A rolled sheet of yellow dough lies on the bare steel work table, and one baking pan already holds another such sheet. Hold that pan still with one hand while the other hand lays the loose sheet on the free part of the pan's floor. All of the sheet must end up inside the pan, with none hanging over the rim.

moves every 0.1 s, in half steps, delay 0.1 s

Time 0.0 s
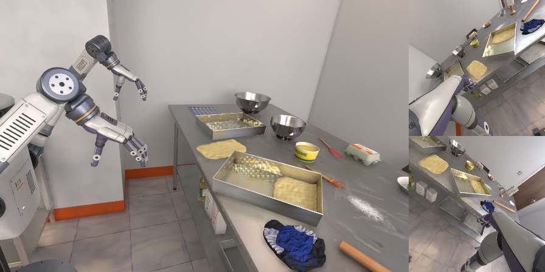C524 R452575377500600500596500530096t515488623i521606624m504606625r487607622l472604602e394577314 L427561484500600500405500470096t515512623i521394624m504394625r487393622l472396602e345561511

hold
B502500497
B506500487
B513500474
B519500462
B525501451
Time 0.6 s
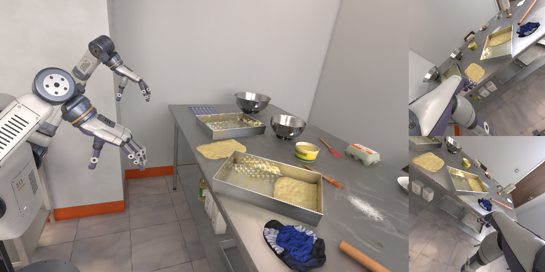C524 R453574371500600500597500525096t515488623i521606624m504606625r487607622l472604602e393577312 L433561479500600500403500475096t515512623i521394624m504394625r487393622l472396602e351561511

B531503440
B535504433
B538505427
B539508423
B540511421
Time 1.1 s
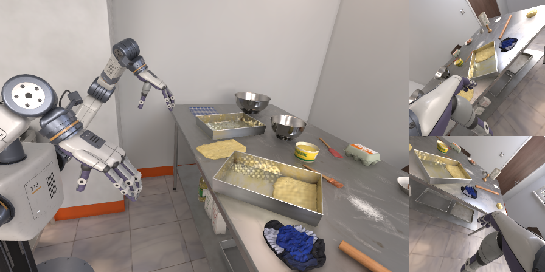C524 R457575345500600500600500501096t515488623i521606624m504606625r487607622l472604602e385577302 L463561455500600500400500498096t515512623i521394624m504394625r487393622l472396602e387561505

B539513422
B537515424
B533515430
B528515437
B523514446
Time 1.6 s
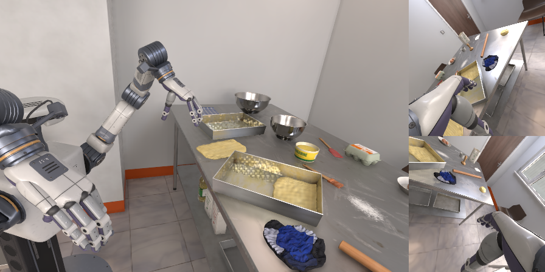C524 R453575320500600500597500474096t515488623i521606624m504606625r487607622l472604602e371577298 L488561424500600500403500526096t515512623i521394624m504394625r487393622l472396602e430561492

B518512457
B513509468
B507506481
hold
hold
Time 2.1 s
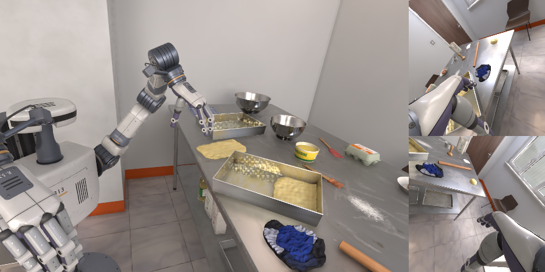C524 R448575311500600500593500462096t515488623i521606624m504606625r487607622l472604602e363577299 L496562410500600500407500538096t515512623i521394624m504394625r487393622l472396602e449561484

hold
hold
hold
hold
hold
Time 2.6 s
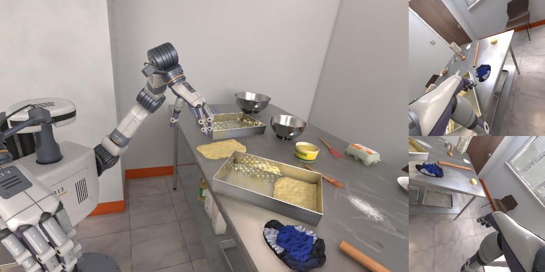C524 R447575311500600500593500462096t515488623i521606624m504606625r487607622l472604602e363577300 L495561410500600500407500537096t515512623i521394624m504394625r487393622l472396602e449561484

hold
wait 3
R500502500e496494495 L500502500e505492509
Re493490492 Le507486515
Re492488488 Le508482519
Re492488488 Le508480519
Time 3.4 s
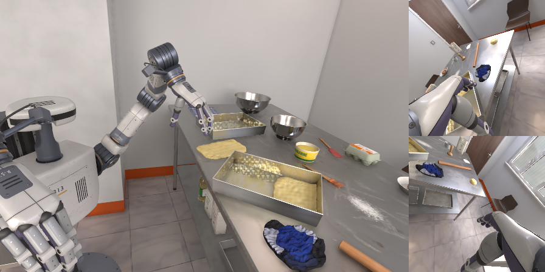C524 R447575311500600500593500462096t515488623i521606624m504606625r487607622l472604602e362576299 L495561410500600500407500538096t515512623i521394624m504394625r487393622l472396602e450559485

Re490484486 Le508478519
Re490482486 Le510474520
Re489480484 Le511472522
Re489478484 Le511470522
Re487478485 Le511470522
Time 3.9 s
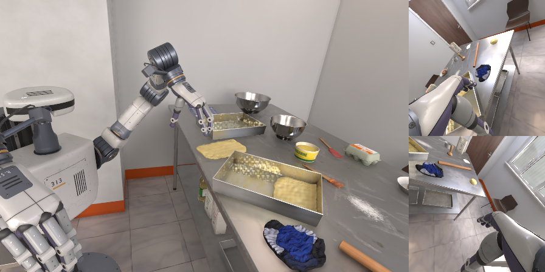C524 R447575311500600500593500462096t515488623i521606624m504606625r487607622l472604602e360572296 L495561410500600500407500537096t515512623i521394624m504394625r487393622l472396602e452554489

Re488476487 Le510470520
Re490478486 Le510470520
Re490476486 Le510468518
Re490476486 Le510468518
Re488474489 Le509466516
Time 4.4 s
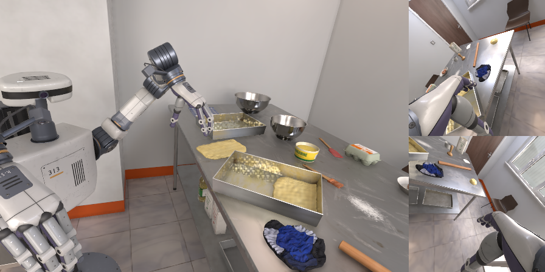C524 R447575312500600500593500462096t515488623i521606624m504606625r487607622l472604602e357567292 L495562410500600500407500537096t515512623i521394624m504394625r487393622l472396602e454546494

Re490474488 Le509468516
Re491476490 Le508468514
R500500500e491478492 L500500500e508472512
Re494482493 Le505476509
Re494484495 Le504480507
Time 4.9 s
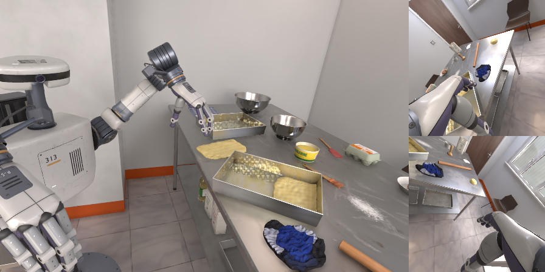C524 R447575311500600500593500462096t515488623i521606624m504606625r487607622l472604602e355561290 L495562410500600500407500537096t515512623i521394624m504394625r487393622l472396602e456539498

R500498500e497488497 L500498500e504484505
Re497490497 Le503488503
hold
hold
hold
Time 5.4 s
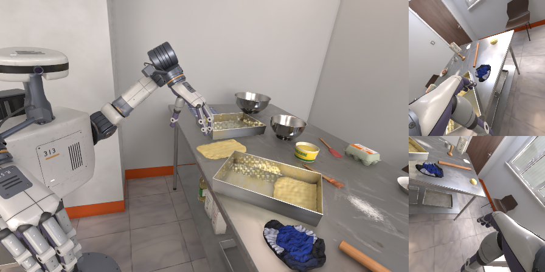C524 R447575311500600500593500462096t515488623i521606624m504606625r487607622l472604602e354558289 L495561410500600500407500538096t515512623i521394624m504394625r487393622l472396602e457535499

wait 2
Rr500499500
Ri501500500m501500500r500480501l501492504
Ri502500500m502500500r501448487l503463506
Ri502500500r502438457l507439486
Rr502459447l506447460
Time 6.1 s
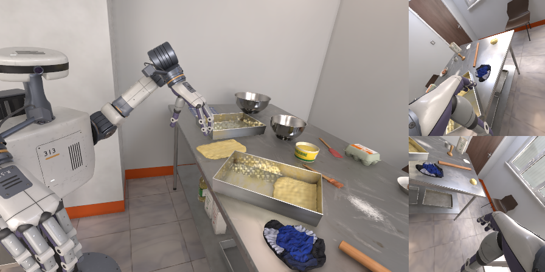C524 R447575311500600500593500462096t515488623i522605624m505606625r488582621l473591608e354558289 L495561410500600500407500537096t515512623i521394624m504394625r487393622l472396602e457535499

Rr502486461l505474456
Rr501498487l501496474
Rr500500498l500500491
Rr500500498
Rr500501497l500500498e493486504
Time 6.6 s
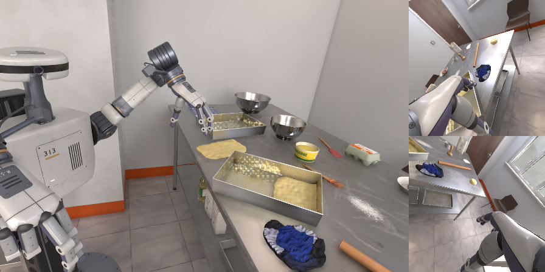C524 R447575311500600500593500462096t515488623i523606624m506606625r490539569l479539564e354558289 L495561410500600500407500537096t515512623i521394624m504394625r487393622l472396602e457535499

Rr500500498l500500498e484474511
Rr500500499e481468514
Rr500500499l500500498e480468516
Re480466518
Re481466520
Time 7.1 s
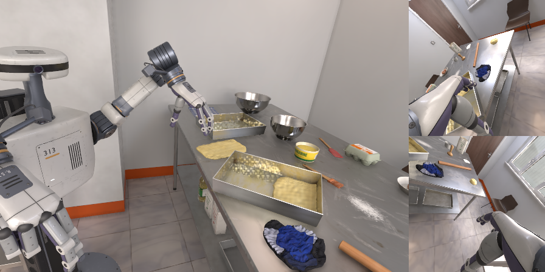C524 R447575312500600500593500462096t515488623i523606624m506606625r490540566l479538561e351553291 L495561411500600500407500537096t515512623i521394624m504394625r487393622l472396602e457535499

R518496503499500496500t500511501i500485501m500488500e494466521 L506506513500498500500
R547490509497498489500e518468518 L516514539500492500500
R585484520494496481500t500514501i501488500m500488500e545464518 L530526572501484502500
R622478532489492472500t500512500i501489500m500488500e570462523 L542536600501480502500
R644476542488490466500t500512500i500488500m500488500e586462529 L550544617501476502500
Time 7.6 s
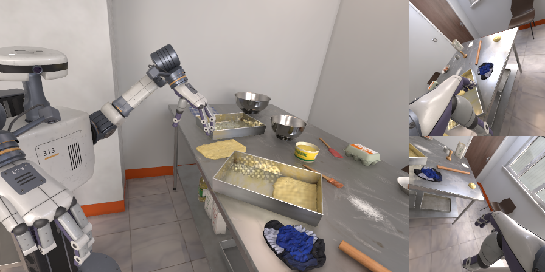C524 R455573313506600498593494464078t515499624i523590625m506594625r490540566l478539560e353544296 L498564417500600500406500533096t515512623i521394624m504394625r487393622l472396602e457537504

R653474552487486464500t500512500i500488500m500488500e596466534 L552548624501476502500
R651474563487482464500t500510500i500495500m501494500e599472537 L552546624501474502500
R643478574487476462500t500503500i500497500m501495500e597482540 L551546622501474502500
R635484587487472464500t500503500m500496500e596490540 L551546621500474500500
R630488599486466467500i500497500m500498500e596498542 L551546622500474500500
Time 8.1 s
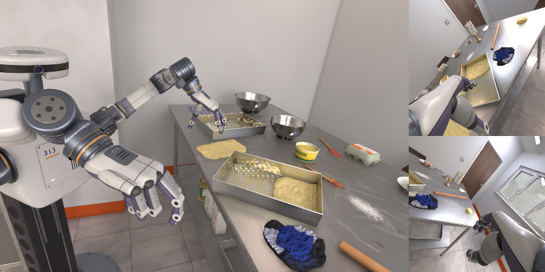C524 R491567325534594491591465477048t515515624i524577626m507580625r490540566l478539560e375537304 L510575446498600500401498513096t515512623i521394624m504394625r487393622l472396602e454550522

R619494613486462469500t500511499i499494499m500495499r500500498l501501498e596506542 L552546624501474502500
R610500624485458471500t500503500i500498500m500498500r499500500l500501500e594514543 L552546624501474502500
R594510633484456475500t500499500i500502500m500499500r500500501e590520544 L551546622501476502500
R580518641485452477500m500502500l500500501e587526547 L551546622501474502500
R563528648484448482500m500501500 L551546621501474502500
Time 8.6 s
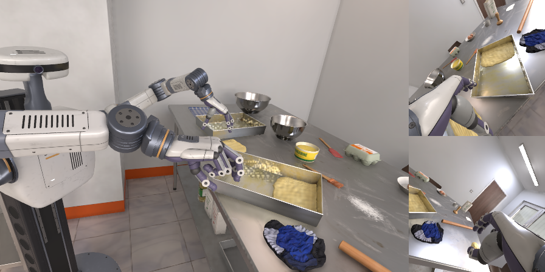C524 R520566353557582495582444511040t515520624i523574625m506575625r490540566l478539559e398538315 L523586475497600499400497491096t515512623i521394624m504394625r487393622l472396602e449563535

R548538653484446488500 L551546622502474501500
R531542639485450492500 L546542612502478499500
R515542614489458497500e535470588 L536534594502482499500
R506536588491466498500e517444612 L528526573500484500500
R500528577491470498500e512450611 L525522563500486500500
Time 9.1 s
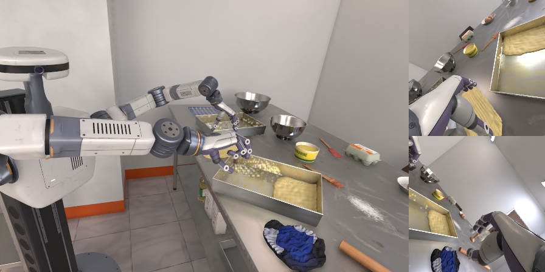C524 R531575387563577510565441548044t515518624i524576625m506576625r490540566l479539560e414539331 L534596503495600498404495472096t515512623i521394624m504394625r487393622l472396602e446573540

R492542592488464502500e524486589 L532530578500482500500
R486562615483454505500e539518568 L544538598501480502500
R477580624480448510500e546536555 L551546614501476502500
R467586619481448512500e545544545 L554550617501476502500
R467592600483456513500e545554532 L552556610502478499500
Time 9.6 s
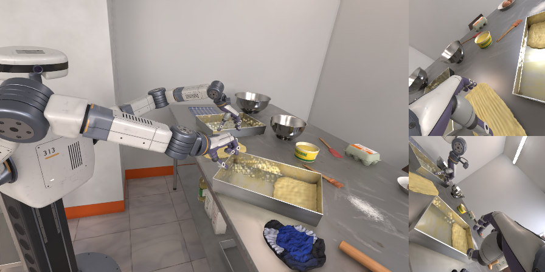C524 R528587411556580521545450574044t515518624i524576625m506576625r490540566l479539560e421536352 L543604524494600497409494458096t515512623i521394624m504394625r487393622l472396602e446575541

R475596578486466510500e548564521 L550562591502482499500
R493594554490478507500e547572509 L545564568502488499500
R506582534495488504500e540570501 L540560542
R509554516498494501500 L525540522
R504524505 L511518507
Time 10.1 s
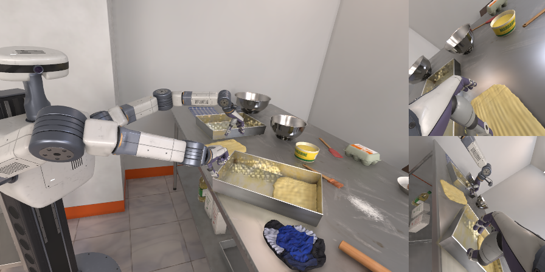C524 R524609429543587525528461588044t515518624i524576625m506576625r490540566l479539560e431551357 L554619544494600497416493447096t515512623i521394624m504394625r487393622l472396602e453575535

L501502502499498498500
hold
hold
R504516501 L504522499
R509532502e512532492 L504542499e501522504
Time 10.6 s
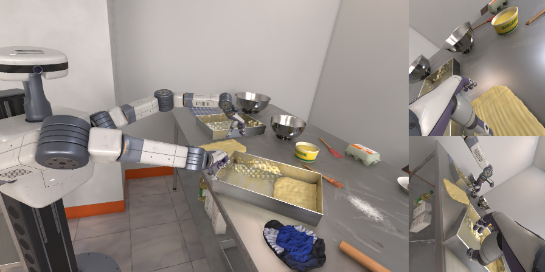C524 R524612430543587525527461588044t515518624i524576625m506576625r490540566l479539560e433554357 L555621545494600497416494446096t515512623i521394624m504394625r487393622l472396602e454576535

R511546503e518548490 L502556499e502528506
R513548502e518550490 L502554499
R512548505e516546497 L504550499
R510546505e513540502 L502546499
R509542503 L500540500
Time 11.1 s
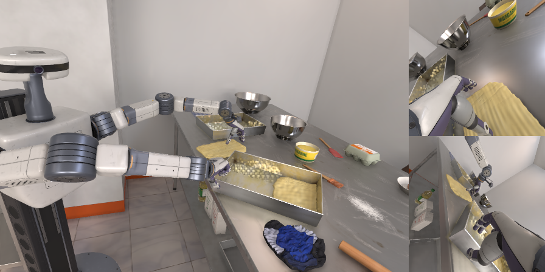C524 R527622431543587525527461588044t515518624i524576625m506576625r490540566l479539560e436564355 L556632545494600497416494446096t515512623i521394624m504394625r487393622l472396602e455580535

R507536502 L500534500
R505522503 L500524500
hold
hold
Lt501498501
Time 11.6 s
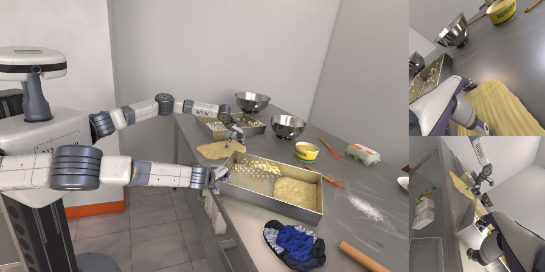C524 R527628431543587525526461588044t515518624i524576625m506576625r490540566l479539560e438570356 L556636545496600498416495446096t514514623i521394624m503393624r487393622l472396602e455581535

L499522502
Lm502500502
Lt501497501
R507506504
R509506503
Lt502497501
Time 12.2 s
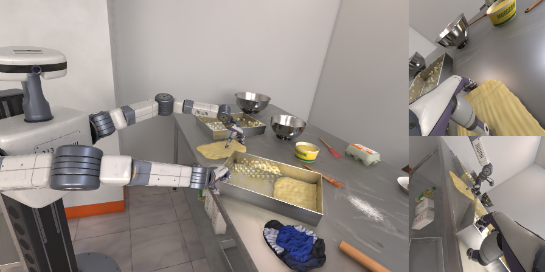C524 R527628431543587525526461588044t515518624i524576625m506576625r490540566l479539560e438570356 L556636545496600498416496446096t515513623i521394624m504393625r487393622l472396602e455581535

hold
Lt502496501
Lm502500501
Rt500505500i500495500m500495500 L501522502t500486502i500506501m501507501r500507500l500505503
L500516500t500482502i500512501m501512500r500512500l500509505
Rt500505500i500495500m500495500 L498512501t500482501i500514500r500512500l500509504
R505504503t500504500i500495500m500495500 L498510501t500497501i500512500m500513501r500512500l501510504
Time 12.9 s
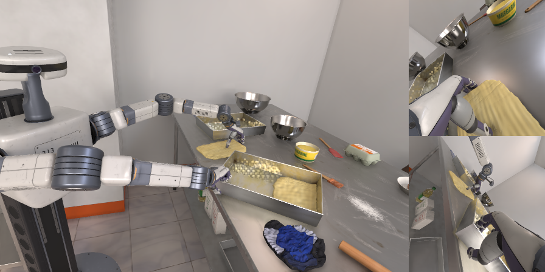C524 R528629431543587525526461588037t515521624i524573625m506573625r490540566l479539560e438570357 L556636545496600498416496446095t515508623i521401626m504394625r488400622l472400605e455581535

Rt500504500i500495500m500495500 L496510501i500513500m500514501r500512500l501508503
Rt500504500i500495500m500495500 Li500514501m500513501r500512500l500516502
Rt500504500i500495500m500495500 L494512500i500512500m500513500r500512500l500514501
Rt500504500i500495500m500495500 L493512498i500512500m500512501r500512500l500510499
Rt500505500i500495500m500495500 L493512498m500512500r500512500l500509499
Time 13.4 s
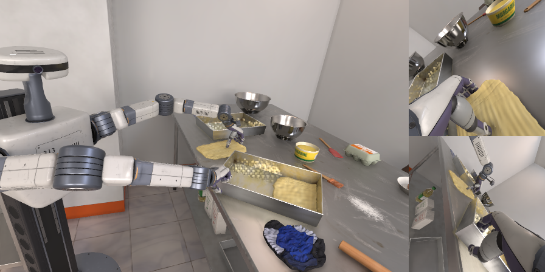C524 R528629432543587525527461588024t515527624i524565625m506565625r490540566l479539560e438570357 L556636544495600497416495446077t514507624i521417626m504413625r488416622l472421610e454581536

Rt500505500i500495500m500495500 L493512498i500512500m500512500r500512500l500511500
Rt500505500i500495500m500495500 L493512498i500512500m500512500r500512500l500512500
Rt500505500i500495500m500495500 L491512498i500513500m500512500r500513500
Rt500505500i500499500m500499500 L491512497i500515499m500513499r500514499l500505500
Rt500505500 Lt500497500i500511499m500507499r500506499l500499500
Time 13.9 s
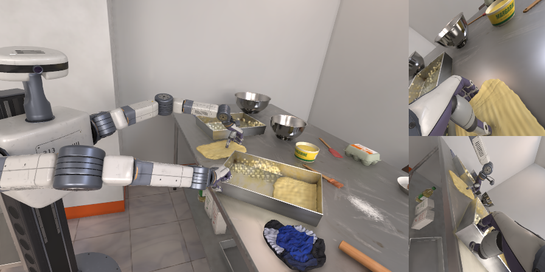C524 R528629432543587525527461588010t515534625i524559626m506558626r490540566l479539560e438570357 L555636544496600497416495446063t515506624i521426626m504430626r487430623l472436609e453582536

Rt500505500 L493512496t500486502i500508498m500502499r500504499l500499500
Rt500505500 L493512496t501476501i500510497m500503498r500503499
Rt499505500 L493510496t501471500i500513495m500505497l500501500
Rt500505498i499495498m500496498r500500499l500500499 L493510498m500505498
Rt501511495i499491497m499492497r500500497l500500497 Lt502477499i499510497m500505499r500505499l500502500
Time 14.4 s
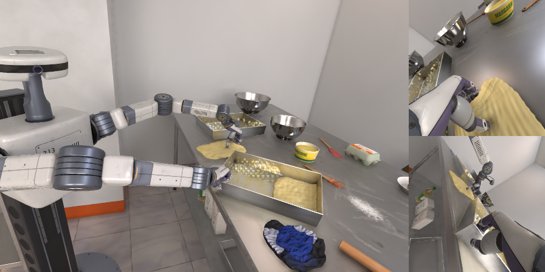C524 R528629432543587525527461588003t515541625i524559626m507559626r490540566l479539560e438570357 L554636543495600497416494446045t514497625i521437625m504437624r487435622l472436609e453582537

Rt502518491i498488496m499488495l501500497 L496510501t502477498i499510498m500506499r500508499l500505500
Rt502519491i498489496r500500497 L496510501t502476497i499513498m500508499r501510499l500507500
Rr500500497l501501498 L496510501t502475497i500514498m500509499r501506499l500508500
Rr500500497l501500498 L496510501t502475496i500515497m500510499r501505498l501508500
Rr500500497l500500498 L496510501t502474495i500515496m501510498r500505498l501507500
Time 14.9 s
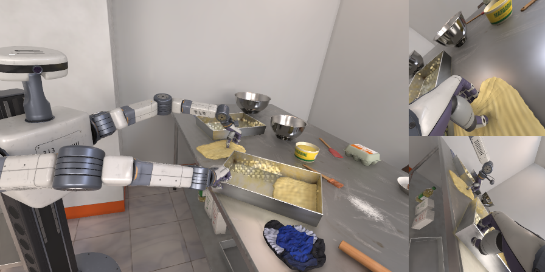C524 R528629431543587525527461588000t515543623i524556625m506556625r490540562l479540556e438570357 L553636542494600497416493446029t515488625i520445624m504444624r487441622l472444609e452582538

Rr500500497l500500498 L496510499t502474495i499515496m501510498r500504499
Lt502474495i498514496m501509498r500503499
Rr500501497l500501498 L496510501t502474495i498514495m500509498l500501500
L496510501t502473494i499514494m500509497r501503499
L496510499t502475495i499511495m500507497
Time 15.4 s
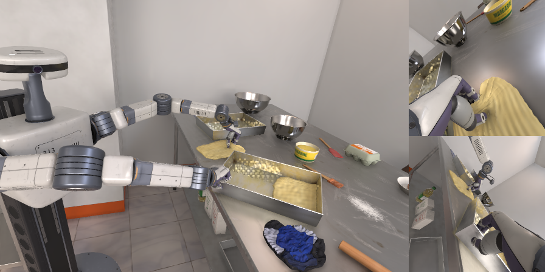C524 R528629431543587525527461588000t515543623i524556625m506556625r490540558l479540553e438570357 L552636542494600497416493446015t515483624i520453625m504452625r487443621l473451609e451582538

Rm499490495r499501499l500501499 L496510499t501480497i500507497m501504498r500501500
L496510499t501484498i503505498m501503499
L496510499t500487498i503504498m501502499
Rr500502499l500500499 L496512499t500489499i500504499m500503499
Lt500491499i499503499m500503499
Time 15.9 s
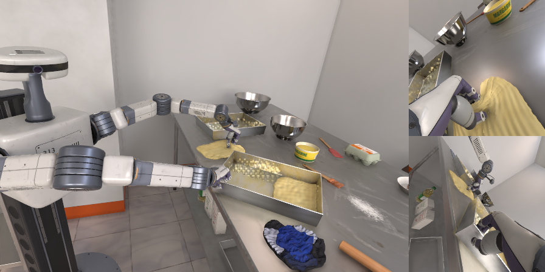C524 R528629432543587525527461588000t515543623i524556625m506556625r490541557l478542552e438570357 L551636541495600497416494446014t515481625i522452625m504452626r487442622l473451609e451582539

L496510501t500492499m500503499
Lt500493499
Li499504498
Lt500493499
Lt500494500
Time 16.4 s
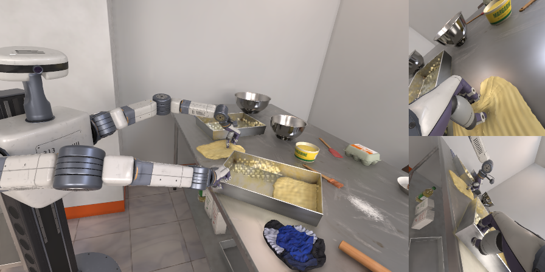C524 R528629432543587525527461588000t515543623i524556625m506556625r490543556l478541551e438570357 L551636541495600497416494446015t515482625i521451625m504451627r487442622l473451609e450582539

Lm500503499
R498498499 Lr500501500
hold
hold
Li500501500
Lr500502499
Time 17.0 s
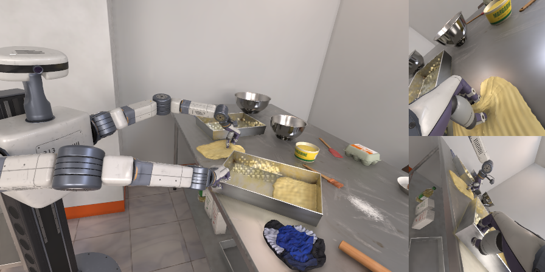C524 R528629431543587525527461588000t515543623i524556625m506556625r490543556l478541551e438570356 L551636541495600497416494446015t515483625i521453625m504452627r487442622l473451609e450582539

hold
hold
L491484497504500499500t501492499i500504499m500503498
L483456493505500496500t501485497i499507497m501505497
L478426488506500492500t502477495i499511495m501507496r501503499
L475408485505498490500t502471492i498514493m501508495
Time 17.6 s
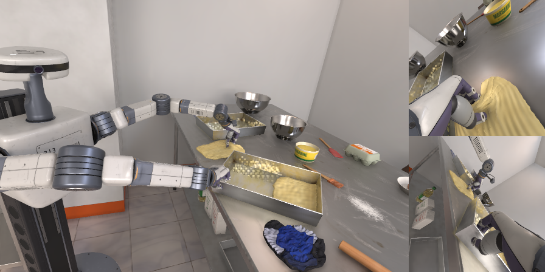C524 R528629431543587525527461588000t515543623i524556625m506556625r490543556l478541551e438570356 L550634541495600498416495446015t515482625i521451625m504452626r487443622l473451609e449583540

L476412484504498493500t502473493i498513494
L481428487503500495500r500503499
L491458492
Rt501518492i498489496 L495482497502500499500t502474493
L500494500i496509496
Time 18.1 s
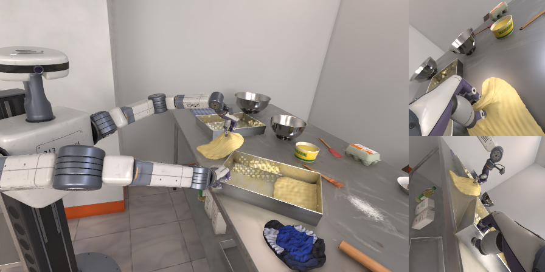C524 R528629431543587525527461588000t515543623i524556625m506556625r490543556l478541551e438570356 L546616538501600502416502446008t516478625i524455624m504453625r488444621l473451609e444582543

hold
hold
hold
hold
Lt502474492
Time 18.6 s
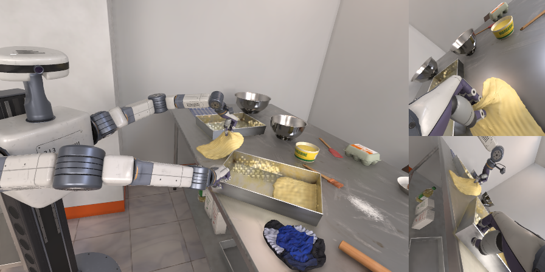C524 R528629431543587525527461588000t515543623i524556625m506556625r490543556l478541551e438570356 L546616538501600502416502445007t516477625i524456623m504453625r488445621l473451609e444582543

hold
Lr500502499
hold
L495488497
L486468489503500495500
L471436479507500489500
L448398467509498489500
L426366453509496489500
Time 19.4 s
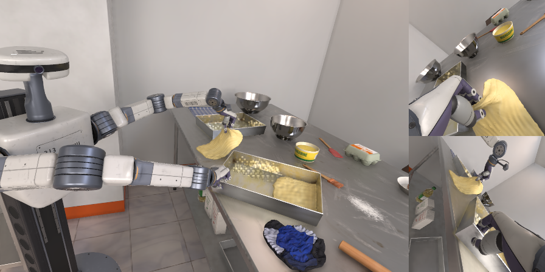C524 R528629431543587525527461588000t515543623i524556625m506556625r490543556l478541551e438570356 L543609536505600505416507445006t515476624i524456623m504453625r487445621l473451609e443583544

L406346438509494489500
L396340433509492489500e494472500
L404338437509488489500e509446487
L421340446510486491500
L451348454510484493500
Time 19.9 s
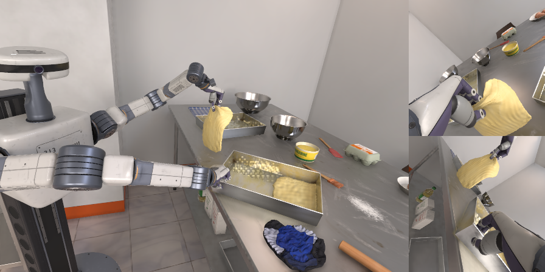C524 R528629431543587525527461588000t515543623i524556625m506556625r490543556l478541551e438570356 L522573523515598513422520441006t515476624i524456623m504453625r487446621l473451609e440579545

L474358456508484493500e526398453
L498380451507482494500e517390445
L513404440506482492500e511394440
L528440421504482493500e521410431
L539470401502484491500e531428424
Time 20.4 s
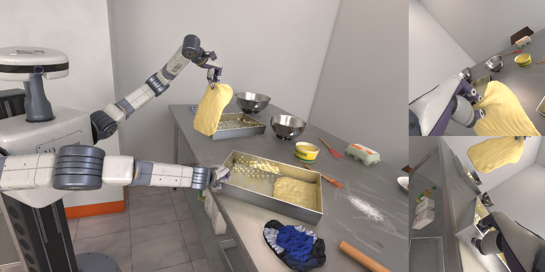C524 R528629432543587525527462588000t515543623i524556625m506556625r490543556l478541551e438570356 L519544511519596521432528432005t515475624i524456623m504453625r487446621l473451609e446556534

L550490381502486491500e544442412
L557496362501488489500e549442393
L562498344501488489500e548438369
L565498332499486490500e548446346
L564496331499486490500e549466329
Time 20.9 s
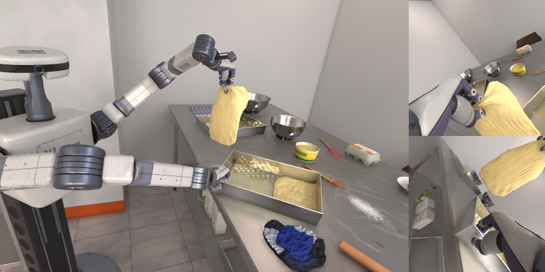C524 R528629432543587525527462588000t515543623i524556625m506556625r490543556l478541551e438569356 L532543480523594525443534425005t515475624i524457623m504453625r487446621l473451609e455540510

L563496339501488489500e545488322
L555496356501488489500e533504325
L548498375502488491500e523518326
L540504396502488491500e513530342
Rt501517493i497488496 L532518417502488493500e506542360
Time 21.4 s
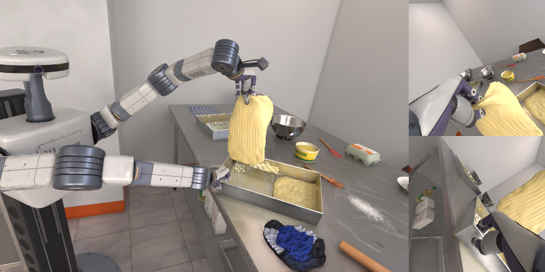C524 R528629431543587525527462588000t515543623i524556625m506556625r490543556l478541551e438569356 L547543444527592528454538419005t514475624i524457623m504453625r488446620l473451609e465537468

L522538441501490496500e507542404
L515560460499492498500
L509584483t503476493
L507604502498498501500
L511618528495500504500e535524581
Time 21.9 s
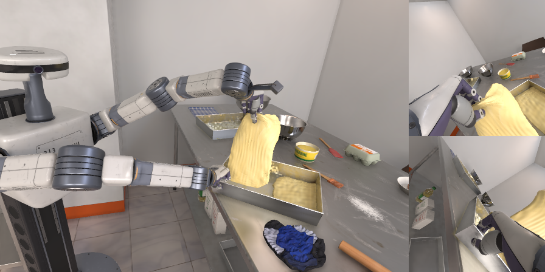C524 R528629431543587525527461588000t514542624i523555626m506556625r490543556l478541551e438570356 L551557433527591530461539417005t514475624i524457623m504453625r488447620l473451609e468546449

L519622549492498509500e534534578
L529624571491498511500e534542578
L537622583488498514500e531550576
L542624592486498517500e528556571
L543624594486496517500e524560560
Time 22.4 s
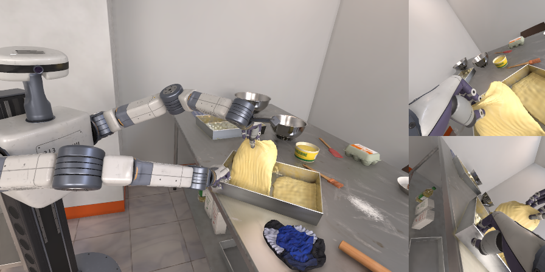C524 R528629431543587525527461588000t514542624i523555625m506556625r490543556l478541551e438570356 L558587447519595524459530414004t514474624i524457623m504453625r488447620l473451609e476555468

L543624594488498516500e520562554
L542622592488498516500
L539622589488498516500
L537620581488498516500
L529606560488500514500
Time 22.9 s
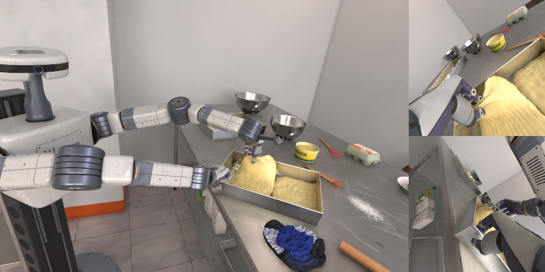C524 R528629431543587525527461588000t514542624i523555625m506555625r490543556l478541551e438570356 L568617469506599515458516411004t514474624i524456623m504453625r488447620l473451609e481571480

L520586538489500514500
L509562516493500511500
L503542503
L500522494499502502500
hold
